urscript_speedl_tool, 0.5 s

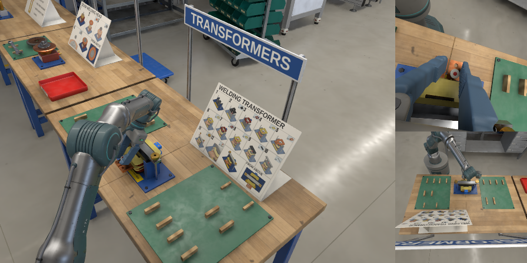R -268 852 872, -47 84 -27, -59 -7 80, 30. Base. Camera 929, 3 63 77, 100 -4 0

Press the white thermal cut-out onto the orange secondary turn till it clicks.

speedl(in_tool([0.007, 0.011, -0.009, 0.00, 0.00, 0.00]), a=5)
rq_move(85)
set_base([0.000, 0.000, 0.000])
